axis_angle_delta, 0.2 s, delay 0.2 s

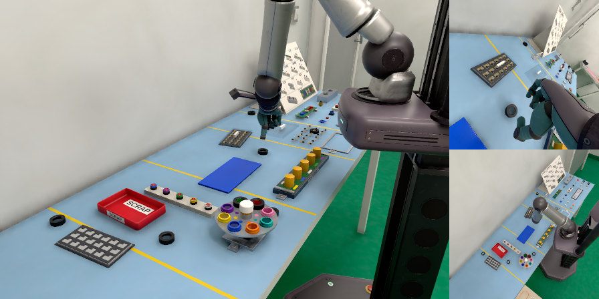R 366 -179 66, -1 -3 -100, 0 -100 3, 29, tips 16 17 107, 16 77 107, 6 43 74, -10 41 66, -22 39 59. Base. Camera 278 955 517, 18 -90 -41, -98 -19 0

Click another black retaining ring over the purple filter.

position: 0.0 -0.4 -3.2; rotation: -0.77 -0.64 -0.03 0.5; gripper: 2.9; thumb: -0.1 0.0 0.0; index: 0.0 0.0 0.0; middle: 0.0 0.0 0.0; ring: 0.0 0.0 -0.1; little: 0.1 0.0 0.0
base: 0.0 0.0 0.0
